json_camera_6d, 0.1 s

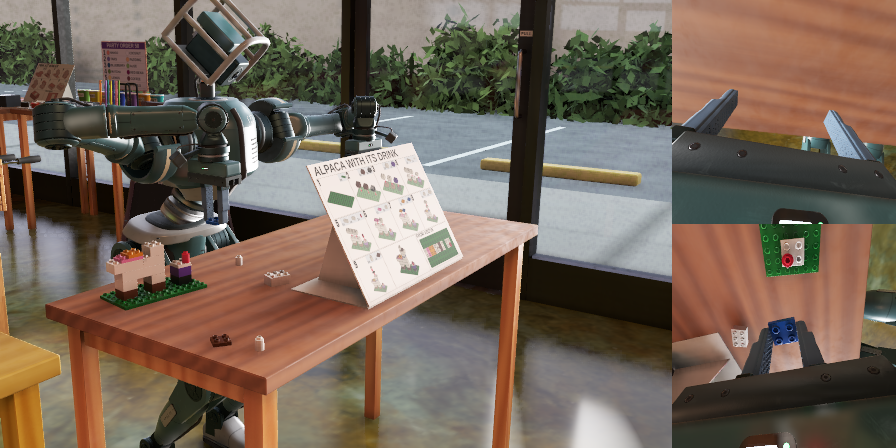R -254 -15 1556, 0 97 25, -82 -14 56, 31. L 76 -119 2074, -1 97 25, -64 18 -74, 110. Base. Camera 503, 1 -97 -24
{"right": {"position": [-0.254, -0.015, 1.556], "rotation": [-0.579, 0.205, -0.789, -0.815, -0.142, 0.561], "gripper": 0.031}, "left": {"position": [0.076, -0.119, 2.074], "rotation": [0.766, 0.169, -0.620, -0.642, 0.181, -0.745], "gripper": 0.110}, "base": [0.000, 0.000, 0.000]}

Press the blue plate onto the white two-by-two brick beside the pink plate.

{"right": {"position": [-0.295, -0.016, 1.520], "rotation": [-0.631, 0.182, -0.754, -0.776, -0.153, 0.612], "gripper": 0.000}, "left": {"position": [0.076, -0.119, 2.074], "rotation": [0.766, 0.169, -0.620, -0.642, 0.182, -0.745], "gripper": 0.110}, "base": [0.000, 0.000, 0.000]}
